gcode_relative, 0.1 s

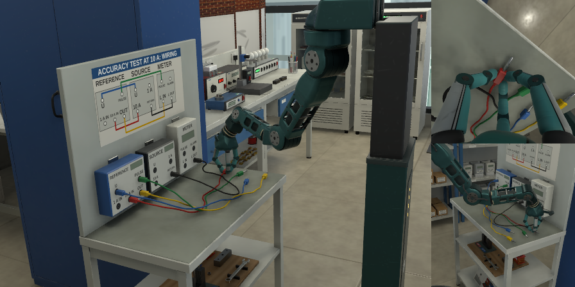R 534 -254 816, 1 0 -100, -100 -1 -1, 13, tips 0 -21 153, 10 6 150, -11 6 150. Base. Camera -275 1485 1535, 42 -86 -30, -90 -43 -5

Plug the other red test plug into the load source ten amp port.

G91 G1 X-4.7 Y-6.0 Z-1.4 A0.0 B-0.1 C0.9 S0.0
M100 (index) 1.0 0.0 1.0
M100 (middle) -1.1 0.1 0.0
